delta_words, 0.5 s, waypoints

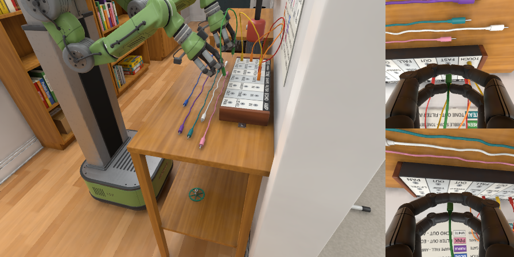R 76 310 711, 70 70 -11, 14 2 99, 0, tips 19 -5 131, 18 4 132, -18 8 130, -18 -9 130. L 142 310 922, 46 88 -16, 35 -1 94, 0, tips 19 5 131, 18 -4 132, -18 -11 130, -18 7 130. Base. Camera 1183, -3 61 79, 100 4 0

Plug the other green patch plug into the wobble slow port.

R right 9 up 1 away 2 cw 3 tipright 4t500519484i500470473m500474478r500527477 L right 52 down 10 near 25 tipnear 2 ccw 4 tipright 2t500481484i500529474m500527479r500473478 B500500500
